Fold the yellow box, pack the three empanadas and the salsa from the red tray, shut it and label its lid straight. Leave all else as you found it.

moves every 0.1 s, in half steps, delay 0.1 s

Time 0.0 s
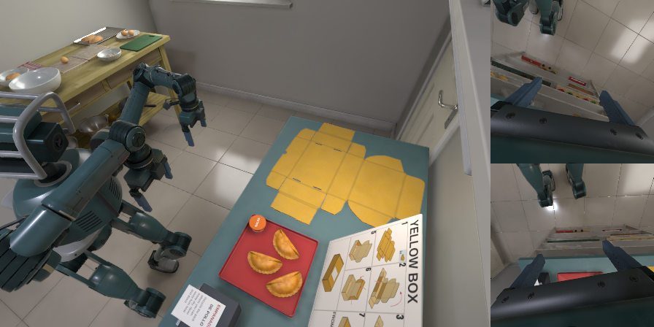C547 R423640359500600500530500595110e386598296 L438652440499600500530500595110e386613491

hold
R500496500 L500496500
R500486500e500486500 L500486500e500486500
R500470500e500470500 L500470500e500470500
R500458500e500460500 L500458500e500458500
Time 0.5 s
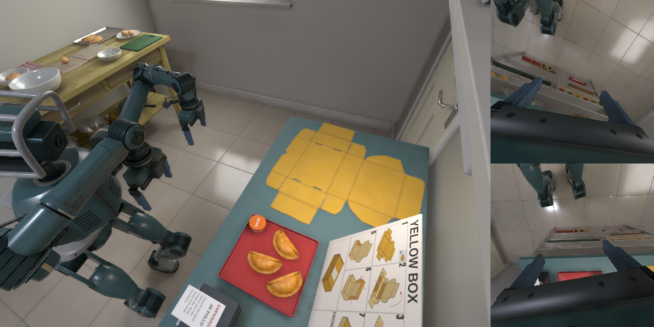C547 R423636359500600500530500595110e386595296 L438649440499600500530500595110e386610491

R500450500e499456502 L500450500e499454498
R500450500e499456502 L500450500e499454498
R500456500e500458500 L500456500e500456500
R500460500e500458500 L500460500e500460500
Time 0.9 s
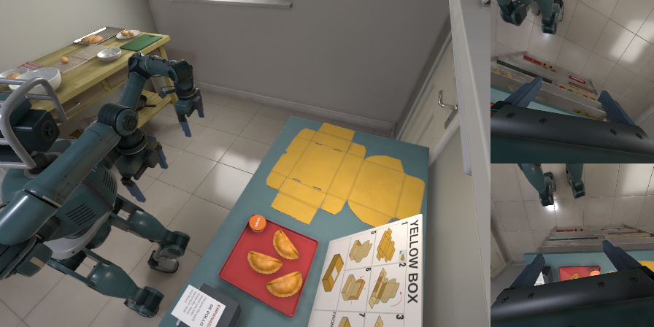C547 R423626359500600500530500595110e386586296 L438638440500600500530500595110e386600491

R500462500e500460500 L500462500e500460500
R500462500e500460500 L500462500e500462500
R500460500e500460500 L500460500e500460500
R500460500e500460500 L500460500e500460500
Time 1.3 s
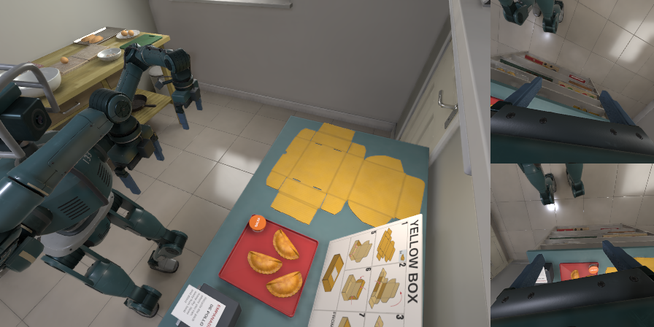C547 R423617359500600500530500595110e386577296 L438629440499600500530500595110e386591491

R500460500e500460500 L500460500e500460500
R500462500e500460500 L500462500e500462500
R500468500e501462498 L500470500e501466502
R500482500e503472497 L500482500e501476504
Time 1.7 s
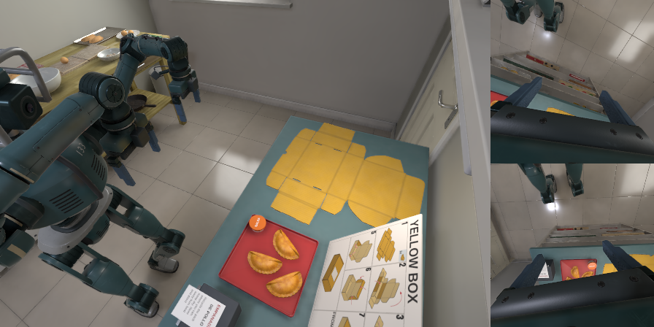C547 R423609359500600500530500595110e386568296 L438621440499600500530500595110e386583491

hold
hold
hold
hold
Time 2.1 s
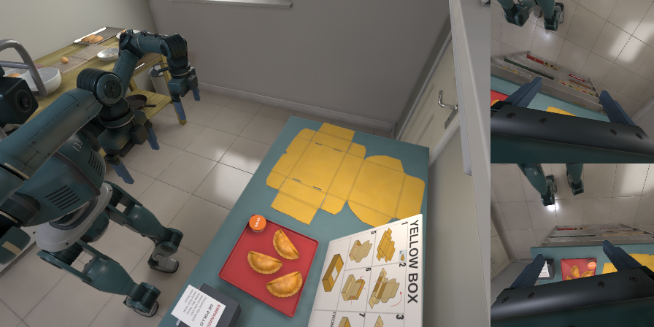C547 R423608359500600500530500595110e386567296 L438621440499600500530500595110e386582491

hold
R506512481501516498460 L500498500500500500460
R512528460502536494460 L500500500500500500460
R520548429503562490460 L501500498500500500460
R527566406504582487460e465506426 L500500500500500500460
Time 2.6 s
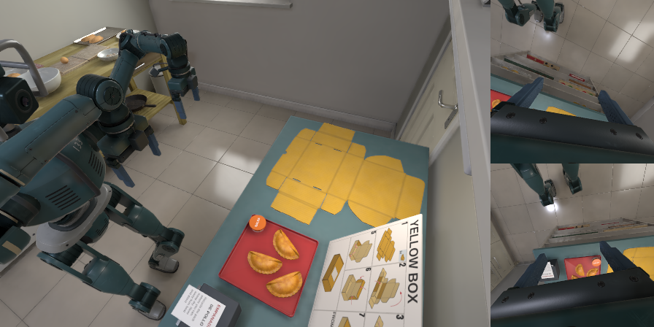C547 R425613354503600500547498588091e384568288 L438621440499600500530501595096e386582491

R531574392504592487460e459508426 L500498500500500500460
R531574390504592487460e461512433 L500500500500500500460
R531576390506592487460e465518440 L500500500500500500460
R531576390508590488460e468522445 L500500500500500500460
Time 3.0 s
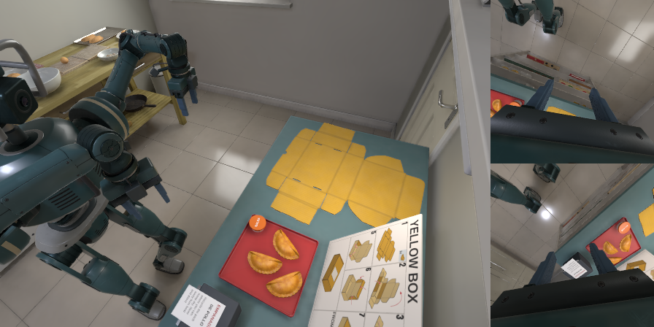C547 R432629330513599498591489539055e375571273 L438621440500600499530501595060e386582491

R529574392508588488460e472524452 L500500500500500500460
R527570398507582490460e478524460 L500498500500500500460
R521556419507564491467e485520473 L500500500500500500463
R514536446504544493500 L500500500
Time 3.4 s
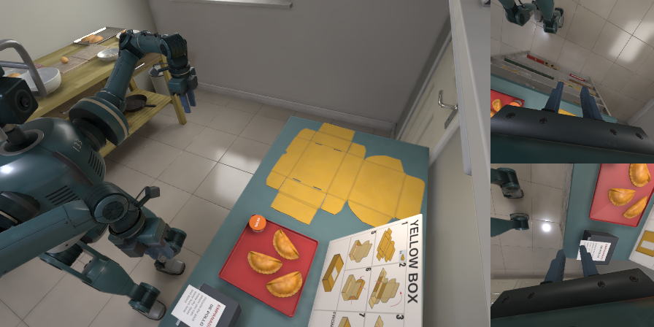C547 R437643310518598494597481484024e371575265 L438621440499600499530501595028e386582491

R508516473501522496500
R502504492
hold
hold
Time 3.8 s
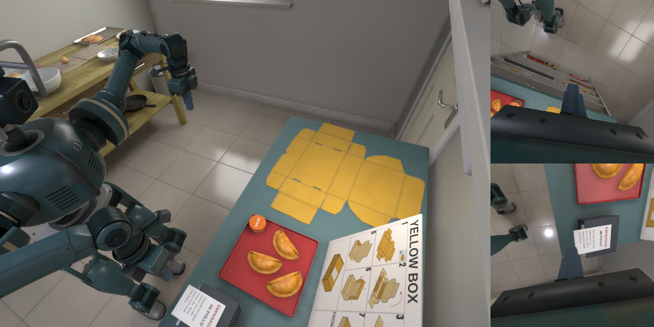C547 R439648303520598493591479464000e370577263 L438621440500600499530501595000e386582491

R500498500500500500500
hold
hold
R502498501
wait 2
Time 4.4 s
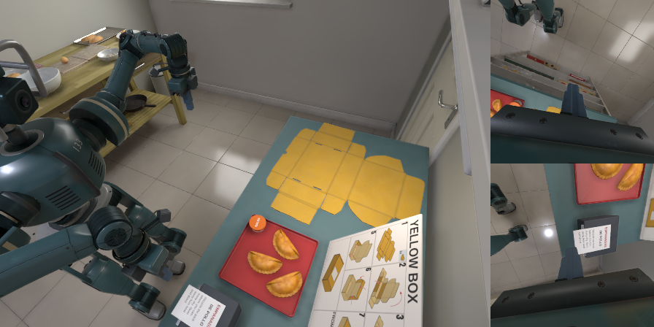C547 R439648303520598492591479464000e370577263 L438621440499600499530501595000e386582491

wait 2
L504500499501502498500
L509502498500504494500
L515506498496504491500
L522508496494508486500e495512509
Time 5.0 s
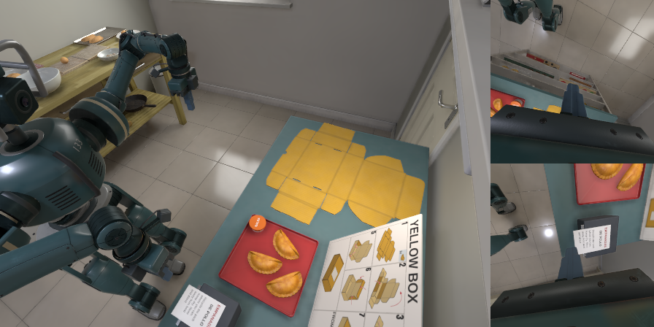C547 R439648303520598493591479464000e370577263 L439621439502600499532500595000e386582491

L531506494493512479500e493512509
L536506492495514476500e495516511
L540506491493516473500e497522512
L548502487492520469500e496526513
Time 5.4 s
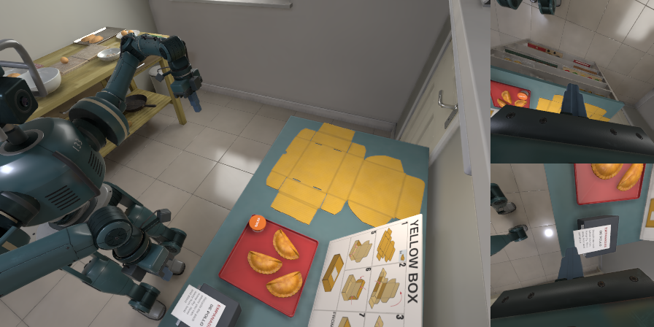C547 R439648303520598493591479464000e370577263 L446623438518598494540499592000e385585493

L553498482492524462500e496530513
L557492477494526457500e498534516
L558484471493530452500e498538516
L558474465495534446500e500542515
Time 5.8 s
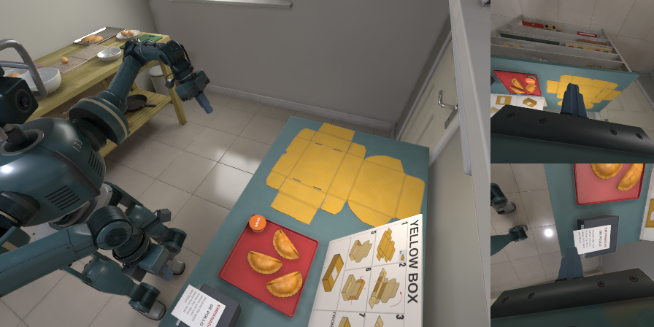C547 R439648303520598493591479464000e370577263 L459621433547586481556488582000e384593497

L554464457498538441500e502546513
L546452447499540437500e507548510
L539440436499542431500e510550509
L526428431500542427500e515550504
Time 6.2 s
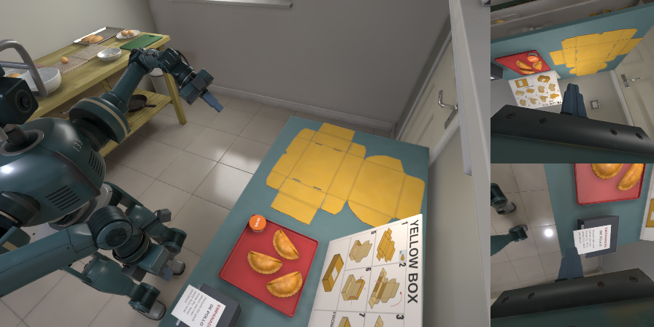C547 R439648303519598492591479464000e370577263 L469613424570562465566463566000e385600499

L512424431500536429500e515548504
L499428439493524438500e516542501
L492440454484510454500e515534500
L490454470475500470500e515524500
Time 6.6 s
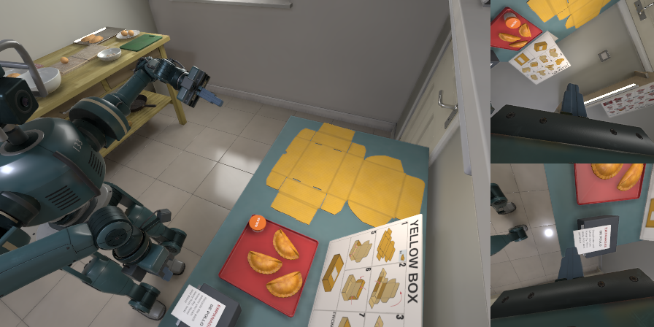C547 R439648303519598492591479464000e370577263 L471597410582520447551434555000e389612500

L492466483470494483500
L495466490465494490500
L493468490462496493500
L487462480459504490500
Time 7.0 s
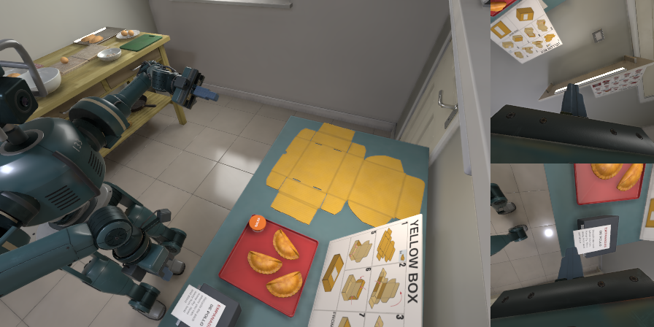C547 R439648303520598492591479464000e370577263 L470590407585501448543443570000e390614499

L481458459460522486500e521522493
Re500500500 L476460433470540481500e533522487
L470474415486552477500e545524482
L459484397498564472500e555522476
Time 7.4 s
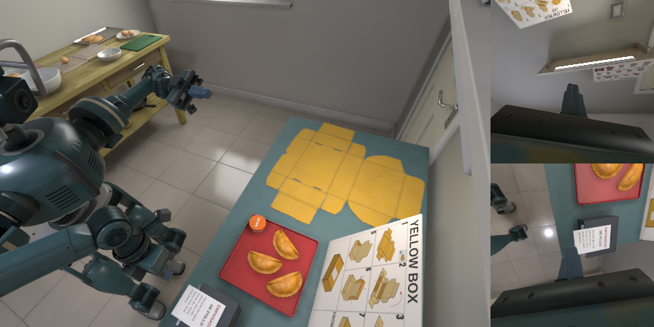C547 R439648303519598492591479464000e370577263 L465582395569475432554455571000e398620496

R500500500 L450506398507564475500e553512474
L441524408513560477500e549506468
L431540414519560476500
L426558418526560476500
